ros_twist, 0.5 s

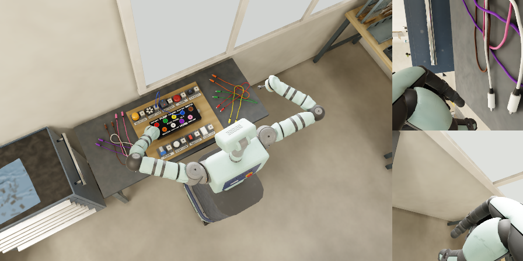R 358 -500 1062, -17 -19 -97, 77 -64 0, 11, tips 13 23 104, 13 56 105, 5 37 63. L 349 440 910, -62 24 -75, -36 -93 0, 10, tips 13 -23 105, 13 -56 106, 5 -36 62. Base. Camera -148 458 2694, 26 -22 -94, -47 -88 7

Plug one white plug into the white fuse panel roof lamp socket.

right_twist: {linear: {x: 0.000, y: 0.000, z: 0.000}, angular: {x: 0.00, y: 0.00, z: 0.00}}
right_gripper: {position: 0.011}
right_thumb: {thumb_x: 0.000, thumb_y: 0.000, thumb_z: 0.000}
right_index: {index_x: 0.000, index_y: 0.000, index_z: 0.000}
right_middle: {middle_x: 0.000, middle_y: 0.000, middle_z: 0.000}
left_twist: {linear: {x: -0.002, y: 0.004, z: -0.056}, angular: {x: 0.01, y: 0.06, z: 0.08}}
left_gripper: {position: 0.010}
left_thumb: {thumb_x: 0.000, thumb_y: 0.000, thumb_z: 0.000}
left_index: {index_x: 0.000, index_y: 0.000, index_z: 0.000}
left_middle: {middle_x: 0.000, middle_y: 0.000, middle_z: 0.000}
cmd_vel: {linear: {x: 0.000, y: 0.000}, angular: {z: 0.000}}
